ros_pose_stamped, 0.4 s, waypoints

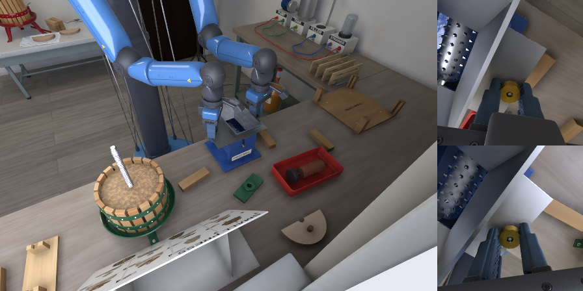R 516 -25 153, 0 0 -100, 60 -80 0, 27. L 553 155 153, 0 0 -100, -11 99 0, 27. Base. Camera 965 -404 718, -50 46 -74, 66 75 2
right_pose: {position: {x: 0.5158, y: -0.0253, z: 0.1529}, orientation: {x: -0.949, y: -0.316, z: 0.002, w: 0.001}}
right_gripper: {position: 0.0266}
left_pose: {position: {x: 0.5529, y: 0.1553, z: 0.1530}, orientation: {x: -0.053, y: 0.999, z: -0.001, w: 0.001}}
left_gripper: {position: 0.0266}
base: {forward: 0.0000, left: 0.0000, turn_left: 0.000}

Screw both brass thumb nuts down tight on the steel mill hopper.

right_pose: {position: {x: 0.5163, y: -0.0253, z: 0.1536}, orientation: {x: -0.949, y: -0.316, z: 0.002, w: 0.001}}
right_gripper: {position: 0.0416}
left_pose: {position: {x: 0.5532, y: 0.1552, z: 0.1536}, orientation: {x: -0.053, y: 0.999, z: -0.001, w: 0.001}}
left_gripper: {position: 0.0416}
base: {forward: 0.0001, left: 0.0001, turn_left: 0.000}
